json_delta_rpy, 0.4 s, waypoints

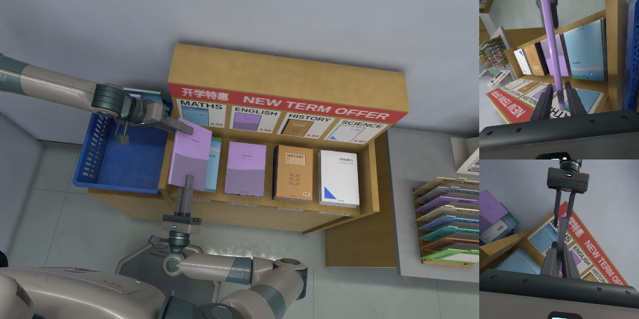R 431 -68 327, 98 12 15, -1 -75 66, 12. L 569 -27 379, 19 -65 -74, 1 75 -66, 30. Base. Camera 194 -207 1248, 35 -1 -94, 21 -97 9

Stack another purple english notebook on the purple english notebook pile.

{"right": {"position": {"x": 1.6, "y": -7.0, "z": -4.4}, "rotation": {"roll": -0.9, "pitch": -0.1, "yaw": 0.0}, "grip": 0.00}, "left": {"position": {"x": -2.1, "y": 5.4, "z": 6.1}, "rotation": {"roll": 0.0, "pitch": 0.1, "yaw": 0.1}, "grip": 0.55}, "base": {"forward": 0.1, "left": 0.0, "turn_left": 0.0}}
